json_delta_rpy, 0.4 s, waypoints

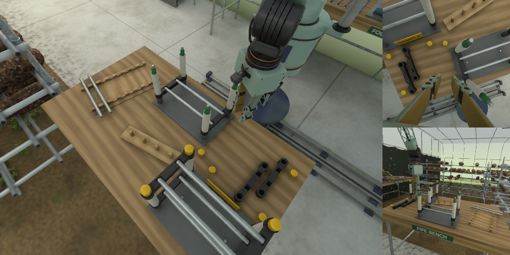R 809 156 204, -1 -1 -100, -46 -89 1, 35. Camera 1248 312 777, -39 -36 -85, -69 72 1

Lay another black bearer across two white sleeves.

{"arm": {"position": {"x": 29.2, "y": 133.4, "z": -71.1}, "rotation": {"roll": 0.8, "pitch": -0.2, "yaw": 15.9}}}
